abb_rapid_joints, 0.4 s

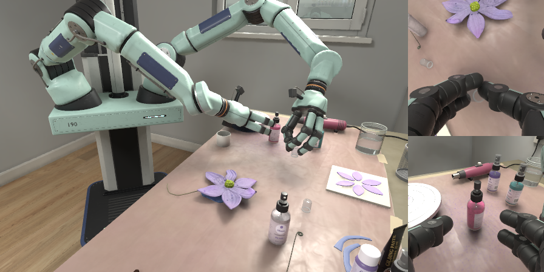R joints -32 74 15 77 55 36 -43, 459 462 845, -20 87 -44, 97 23 0, 64, tips 0 -44 176, 15 42 178, -15 43 178. L joints 54 39 25 82 -8 62 -58, 628 487 831, 35 -52 -78, -94 -13 -33, 0, tips 0 14 175, 15 1 174, -15 -19 178. Torso joints 414. Camera 1217 9 1180, -87 28 -41, 31 95 1
T_ROB_R: MoveAbsJ [-31.8,73.7,15.2,77.4,55.3,35.6,-42.7], vmax, fine, tool0;
T_ROB_R: g_MoveTo 63.7;
T_ROB_R: Set_thumb [0.0,-43.7,176.2];
T_ROB_R: Set_index [15.2,42.4,177.9];
T_ROB_R: Set_middle [-15.2,42.6,178.0];
T_ROB_L: MoveAbsJ [54.2,38.8,25.4,81.7,-8.5,61.9,-58.4], vmax, fine, tool0;
T_ROB_L: g_MoveTo 0.2;
T_ROB_L: Set_thumb [0.0,13.7,175.0];
T_ROB_L: Set_index [15.2,0.8,173.9];
T_ROB_L: Set_middle [-15.2,-18.7,178.2];
Set_torso [413.9];

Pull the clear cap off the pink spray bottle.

T_ROB_R: MoveAbsJ [-31.9,73.8,15.1,77.2,55.0,35.9,-42.6], vmax, fine, tool0;
T_ROB_R: g_MoveTo 64.1;
T_ROB_R: Set_thumb [0.0,-43.3,176.2];
T_ROB_R: Set_index [15.2,42.8,178.0];
T_ROB_R: Set_middle [-15.2,43.0,178.0];
T_ROB_L: MoveAbsJ [54.2,43.7,25.1,79.2,-10.4,62.0,-62.5], vmax, fine, tool0;
T_ROB_L: g_MoveTo 0.0;
T_ROB_L: Set_thumb [0.0,2.5,170.5];
T_ROB_L: Set_index [15.2,3.9,172.3];
T_ROB_L: Set_middle [-15.2,-0.9,171.2];
